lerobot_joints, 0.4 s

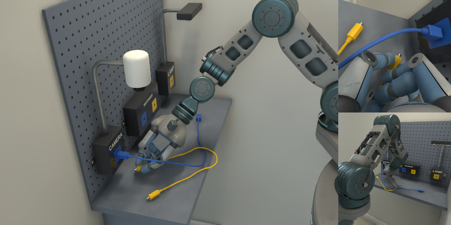R joints 61 -59 36 111 -41 -1 45, 616 62 864, 44 64 -63, 82 -57 0, 10, tips 0 -12 159, -14 0 131, 0 16 160, 23 0 97. Torso joints 536. Base. Camera 208 717 1464, 38 -78 -50, -91 -40 -7
{"j1.pos": 60.8, "j2.pos": -59.4, "j3.pos": 36.5, "j4.pos": 111.2, "j5.pos": -40.5, "j6.pos": -1.3, "j7.pos": 45.1, "grip.pos": 6, "thumb_x.pos": 0.0, "thumb_y.pos": -12.4, "thumb_z.pos": 159.1, "index_x.pos": -14.2, "index_y.pos": 0.0, "index_z.pos": 130.8, "middle_x.pos": 0.0, "middle_y.pos": 16.3, "middle_z.pos": 159.6, "ring_x.pos": 22.9, "ring_y.pos": 0.0, "ring_z.pos": 97.0, "t1.pos": 536.1, "forward.pos": 0.0, "left.pos": 0.0, "turn_left.pos": 0.0}

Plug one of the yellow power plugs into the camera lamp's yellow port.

{"j1.pos": 66.0, "j2.pos": -57.2, "j3.pos": 28.7, "j4.pos": 115.5, "j5.pos": -41.1, "j6.pos": 2.9, "j7.pos": 46.6, "grip.pos": 0, "thumb_x.pos": 0.0, "thumb_y.pos": -5.5, "thumb_z.pos": 155.5, "index_x.pos": -16.8, "index_y.pos": 0.0, "index_z.pos": 128.5, "middle_x.pos": 0.0, "middle_y.pos": 5.8, "middle_z.pos": 154.9, "ring_x.pos": 23.3, "ring_y.pos": 0.0, "ring_z.pos": 98.8, "t1.pos": 536.1, "forward.pos": 0.2, "left.pos": 0.0, "turn_left.pos": 0.0}
